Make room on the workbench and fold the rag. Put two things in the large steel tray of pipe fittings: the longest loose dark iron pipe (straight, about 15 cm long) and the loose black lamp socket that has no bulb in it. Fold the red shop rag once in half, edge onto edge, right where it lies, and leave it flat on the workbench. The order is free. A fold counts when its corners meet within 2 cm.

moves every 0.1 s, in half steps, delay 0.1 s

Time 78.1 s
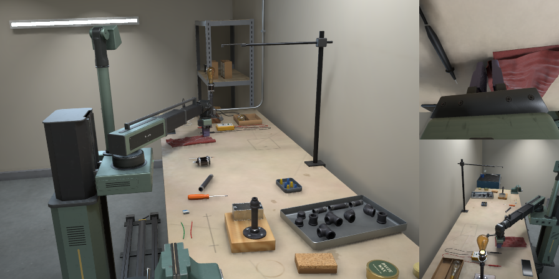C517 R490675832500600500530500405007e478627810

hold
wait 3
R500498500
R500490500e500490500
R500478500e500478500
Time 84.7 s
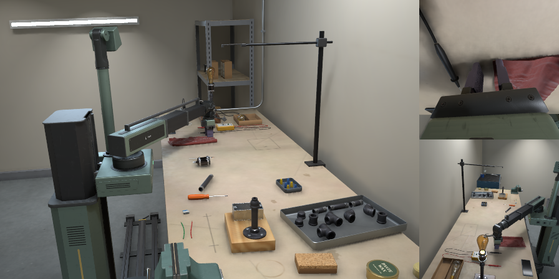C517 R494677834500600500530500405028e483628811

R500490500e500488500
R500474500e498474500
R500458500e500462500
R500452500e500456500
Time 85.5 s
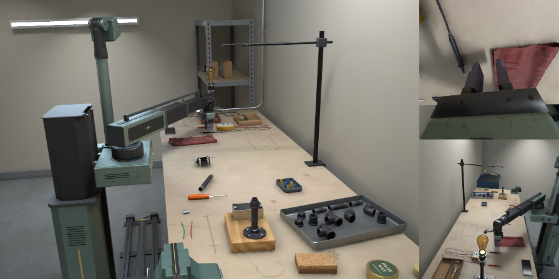C517 R494665834500600500530500405028e483616812

hold
hold
hold
R474500492
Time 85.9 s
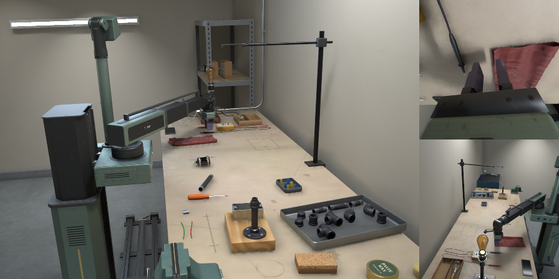C517 R494665834500600500530500405028e483616812

R445500485
R424498481
R413500477
R406500474
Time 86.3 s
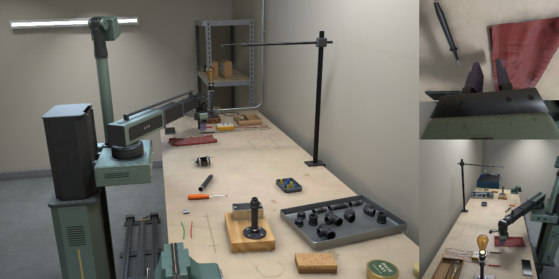C517 R479665830500600500530500405028e469616807

R402500475
R402500475
R402500475
R406500474
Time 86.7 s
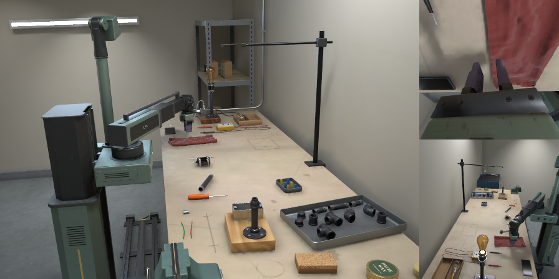C517 R460665824500600500530500405028e454616801

R413500477
R430500482
R447500487
R472500493
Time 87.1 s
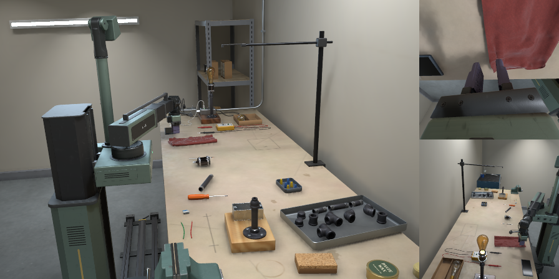C517 R441665819500600500530500405028e435616795

R491500497
hold
hold
R496500489500500500496
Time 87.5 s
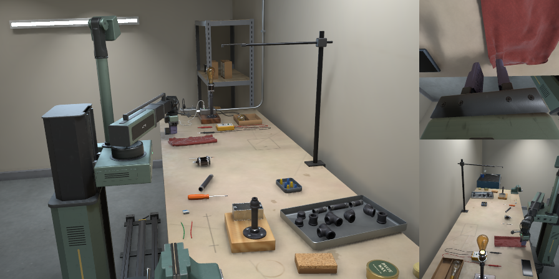C517 R440665819500600500530500405028e434616794

R490500475500498500500
R489500473
R492500477500498500500
R496500487
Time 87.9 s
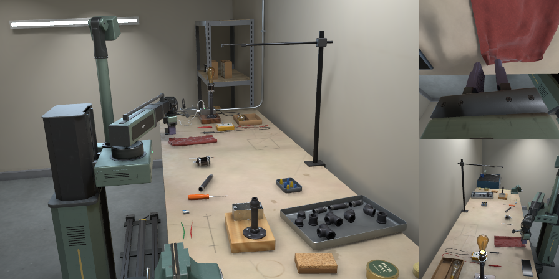C517 R438665814500600500531500405024e433616789

hold
hold
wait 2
R500504500
R500518500e500518500
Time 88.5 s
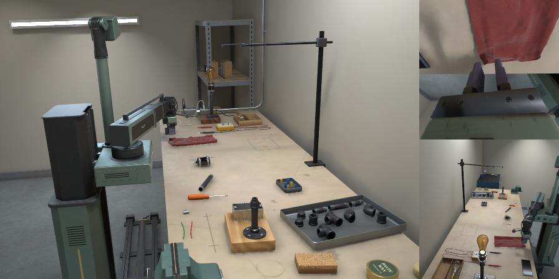C517 R438665813500600500531500405024e432616789

R500534500e500534500
R500542500e500542500
R500538500e500538500
R500526500e500526500
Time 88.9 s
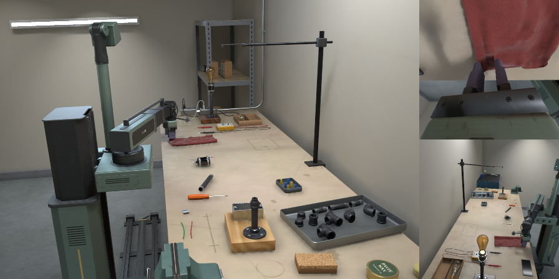C517 R438672813500600500531500405024e432622789

hold
hold
hold
hold
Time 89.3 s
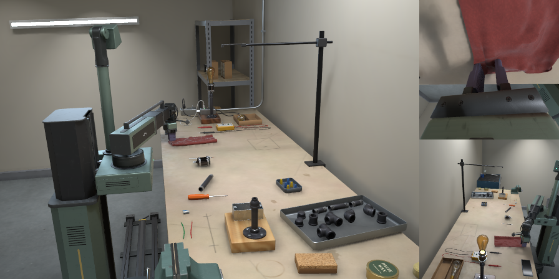C517 R438675813500600500531500405024e432626789

R497500505
R495500509
hold
hold
hold
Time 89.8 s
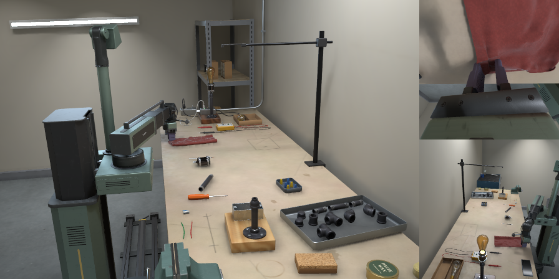C517 R437675814500600500531500405024e432626790

R498504500
R498512500e498512500
R500516500e500516500
R500512500e500512500
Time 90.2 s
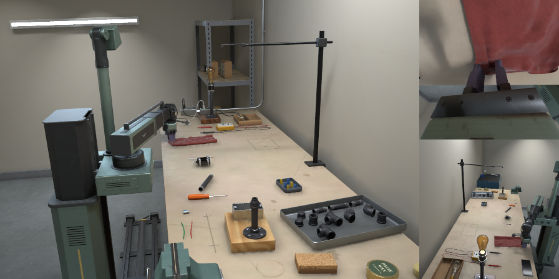C517 R437677814500600500531500405024e432628790

hold
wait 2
R500502500500500500492
hold
hold
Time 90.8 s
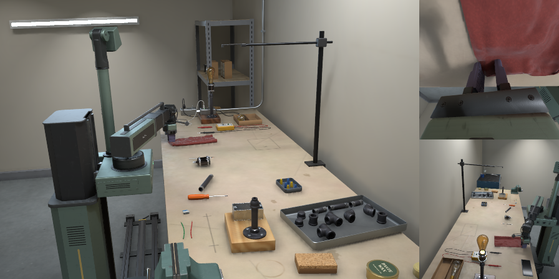C517 R437677814500600499531500405024e432628790

hold
hold
R500502502
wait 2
R500500502
R500490502e500490498
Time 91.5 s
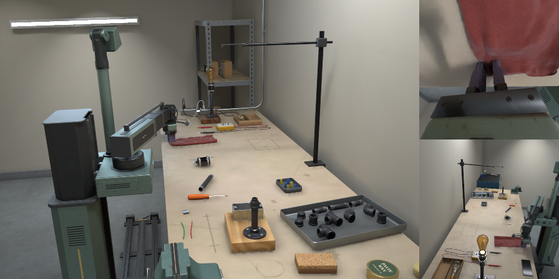C517 R437677814500600499531500405017e432628790

R500474502e500474498
R500456500e500462498
R500510500e500492500
R500530500e500530500
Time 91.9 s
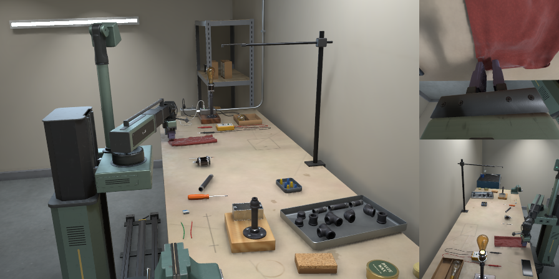C517 R437672814500600500531500405016e432624790

hold
hold
hold
hold
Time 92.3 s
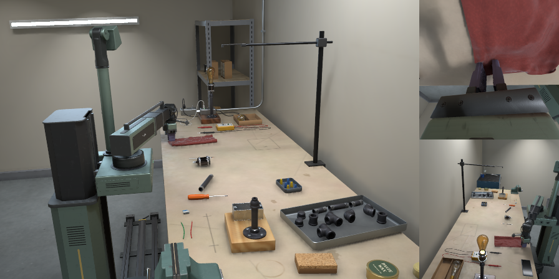C517 R437676814500600500531500405016e432627790

R500498500
R500486500e500488502
R500470500e500470502
R500456500e500460500
R500448500e500456500
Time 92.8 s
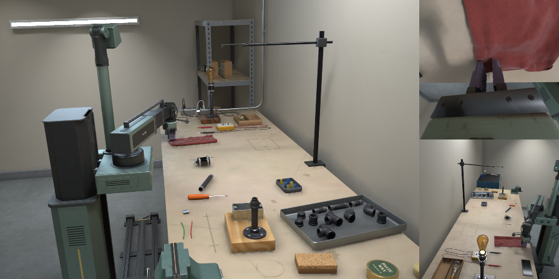C517 R437673814500600500531500405016e432624790

R500448500e500456500
R500452500e500456500
R500464500e500464500
R500482500e500482500
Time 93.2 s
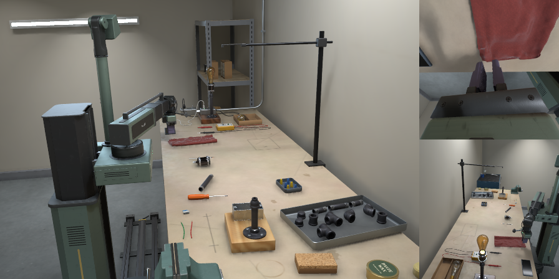C517 R437661814500600500531500405016e432612790

hold
hold
hold
hold
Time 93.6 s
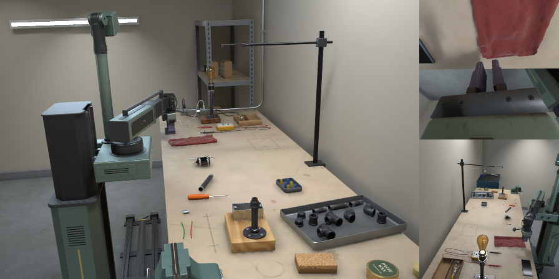C517 R437660814500600500531500405016e432611790

B500498500
B501491500
B501481500
B500471500
B501462499
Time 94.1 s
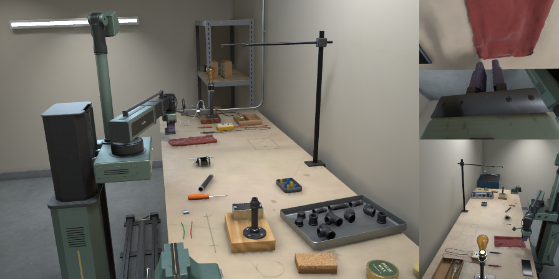C517 R438660809500600500531500405016e433611783

B501454499
B501447499
B502442500
B501437500
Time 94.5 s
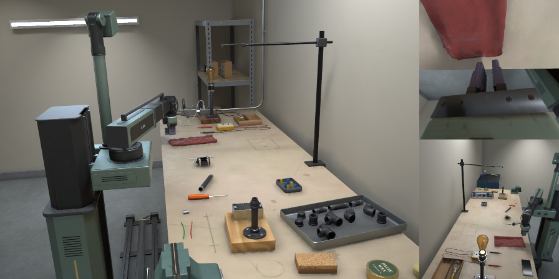C517 R441660788500600500531500405016e437611760

B501435499
B502434499
B502434499
B502436500
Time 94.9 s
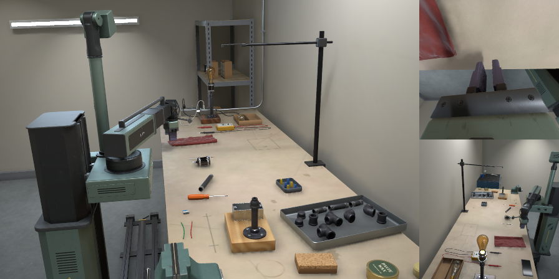C517 R445660762500600500531500405016e440611738

B502440500
B501444499
B501450499
B502458500
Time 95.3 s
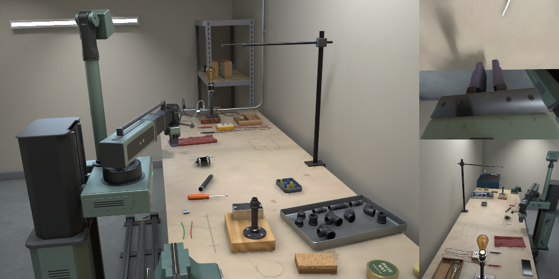C517 R449660735500600500531500405016e444611711

B501466500
B500475499
B500484499
hold
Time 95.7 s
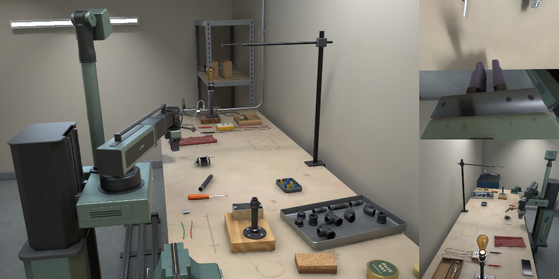C517 R452660719500600500530500405016e446611695

hold
hold
hold
hold
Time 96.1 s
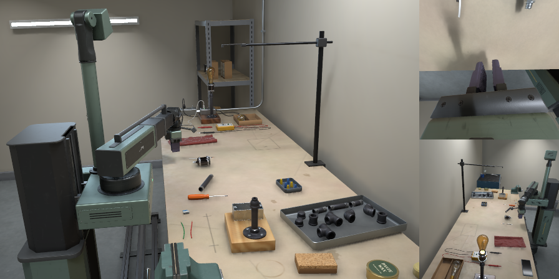C517 R452660718500600500530500405016e447611693

hold
R527500491500504500540
R558500482500510500540
R581500475500512500540
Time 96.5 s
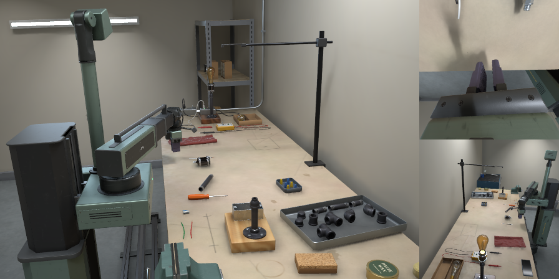C517 R454660717500600500529500404016e449611693

R592500471500512500540
R596500469500512500540
R594500471500512500539
R577500476500510498500
